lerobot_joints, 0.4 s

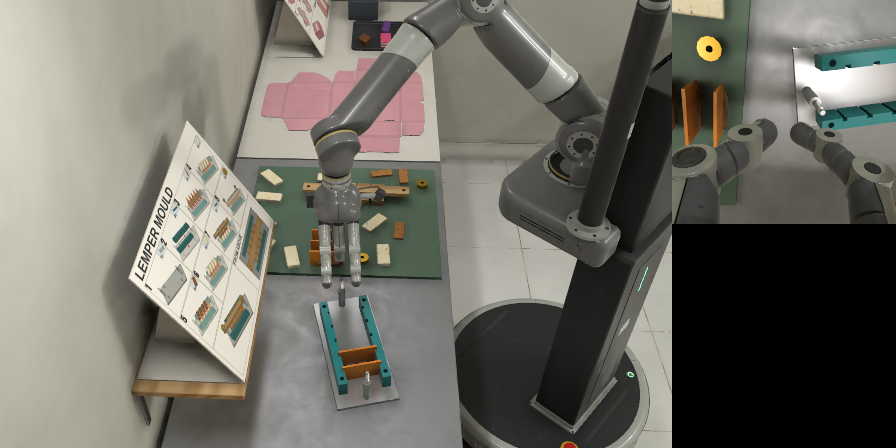R joints -24 41 47 98 -46 62 -73, 336 499 140, -8 7 -99, -73 68 11, 11, tips 0 -18 176, 30 124 157, 0 16 178, -30 124 157. Torso joints 710. Base. Camera -472 1307 1269, 52 -52 -68, -72 -70 -2
{"j1.pos": -23.9, "j2.pos": 41.5, "j3.pos": 46.9, "j4.pos": 98.4, "j5.pos": -46.1, "j6.pos": 61.7, "j7.pos": -72.9, "grip.pos": 7, "thumb_x.pos": 0.0, "thumb_y.pos": -18.2, "thumb_z.pos": 176.2, "index_x.pos": 30.3, "index_y.pos": 124.4, "index_z.pos": 156.9, "middle_x.pos": 0.0, "middle_y.pos": 15.7, "middle_z.pos": 177.8, "ring_x.pos": -30.3, "ring_y.pos": 124.2, "ring_z.pos": 157.1, "t1.pos": 709.6, "forward.pos": 0.0, "left.pos": 0.0, "turn_left.pos": 0.0}

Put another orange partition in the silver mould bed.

{"j1.pos": -15.1, "j2.pos": 42.4, "j3.pos": 44.4, "j4.pos": 98.2, "j5.pos": -45.9, "j6.pos": 60.9, "j7.pos": -78.4, "grip.pos": 7, "thumb_x.pos": 0.0, "thumb_y.pos": -17.7, "thumb_z.pos": 176.2, "index_x.pos": 30.3, "index_y.pos": 124.1, "index_z.pos": 157.3, "middle_x.pos": 0.0, "middle_y.pos": 15.8, "middle_z.pos": 177.8, "ring_x.pos": -30.3, "ring_y.pos": 124.4, "ring_z.pos": 156.9, "t1.pos": 709.5, "forward.pos": 0.1, "left.pos": 0.0, "turn_left.pos": 0.0}
